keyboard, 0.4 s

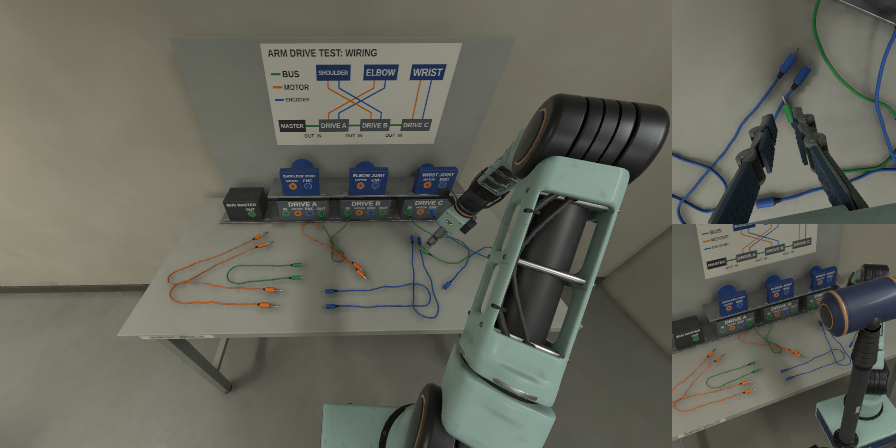R 326 592 558, -18 96 22, 76 0 65, 22. Base. Camera 663, 0 67 74, 100 0 0

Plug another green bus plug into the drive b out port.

> d3 f9 s1
